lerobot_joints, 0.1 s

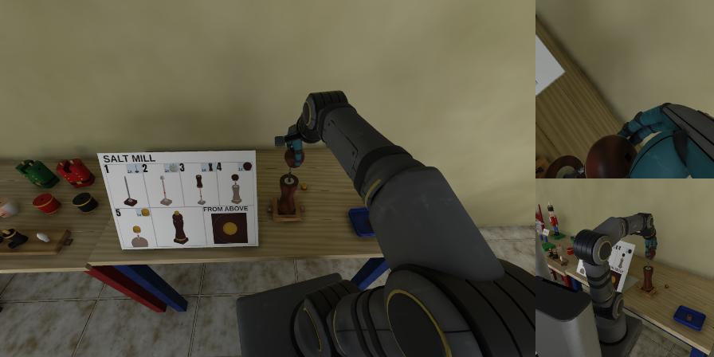R joints -5 -18 -10 116 -4 45 1, 427 -32 1058, 0 0 -100, 100 -9 0, 49, tips 13 6 105, 20 67 106, 5 67 105. Torso joints 475. Base. Camera 16 141 1446, 65 -16 -74, -23 -97 0
{"j1.pos": -5.0, "j2.pos": -18.4, "j3.pos": -10.2, "j4.pos": 115.9, "j5.pos": -4.1, "j6.pos": 45.5, "j7.pos": 1.3, "grip.pos": 61, "thumb_x.pos": 13.0, "thumb_y.pos": 5.7, "thumb_z.pos": 104.8, "index_x.pos": 20.0, "index_y.pos": 67.4, "index_z.pos": 105.6, "middle_x.pos": 5.1, "middle_y.pos": 67.4, "middle_z.pos": 105.3, "t1.pos": 474.7, "forward.pos": 0.0, "left.pos": 0.0, "turn_left.pos": 0.0}

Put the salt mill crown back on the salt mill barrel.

{"j1.pos": -5.0, "j2.pos": -18.4, "j3.pos": -8.8, "j4.pos": 117.7, "j5.pos": -4.6, "j6.pos": 43.6, "j7.pos": 3.1, "grip.pos": 42, "thumb_x.pos": 13.8, "thumb_y.pos": 24.5, "thumb_z.pos": 103.0, "index_x.pos": 19.0, "index_y.pos": 57.8, "index_z.pos": 104.6, "middle_x.pos": 5.1, "middle_y.pos": 57.8, "middle_z.pos": 103.3, "t1.pos": 474.8, "forward.pos": 0.1, "left.pos": -0.2, "turn_left.pos": 0.0}
